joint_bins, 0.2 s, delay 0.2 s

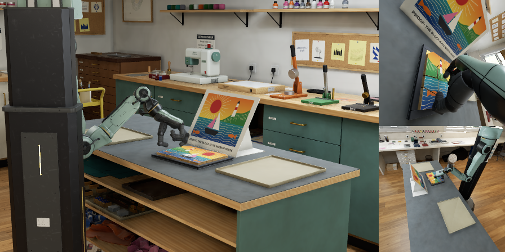R joints 54 4 125 -26 -95 -2, 277 -426 45, -34 -13 -93, 36 -93 0, 29, tips 21 23 129, 22 90 131, 8 52 89, -13 49 80. Torso joints 618. Base. Camera -2019 -658 599, 98 7 -20, 7 -100 0

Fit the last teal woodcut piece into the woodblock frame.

146 138 127 145 117 121 88 126 123 137 126 133 137 128 128 128 128 128 128 128 128 128 128
